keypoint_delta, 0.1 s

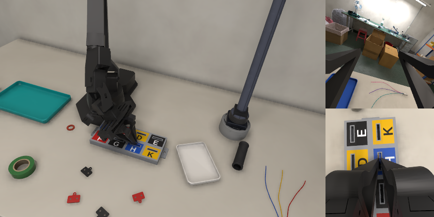R -43 535 453, 51 85 -16, -30 0 -95, 3. L 649 299 76, -30 13 -94, -91 -33 25, 66. Camera 565, 6 65 75, 100 -9 0

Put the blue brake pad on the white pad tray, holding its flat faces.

R500494500498501497501501505 L500500500500500500500500500
